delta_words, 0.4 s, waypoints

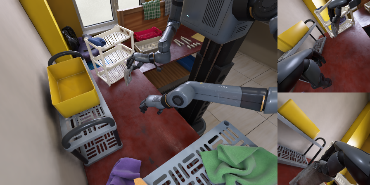R -73 534 681, -68 73 5, -73 -68 4, 7, tips 15 28 124, 24 51 125, 6 52 125, -13 48 121. L 54 586 395, -6 100 3, 89 7 -45, 52, tips 17 -12 124, 27 -81 125, 6 -81 124, -16 -81 121. Base. Camera 743, -2 75 66, 100 3 0

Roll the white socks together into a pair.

R right 3 near 12 ccw 16 tipright 4 close 7t503516496i499493497m500495497r500499500 L right 8 away 1 ccw 2 tipleft 1 close 1t500500500i500500500m500499500r500500500 B500500500
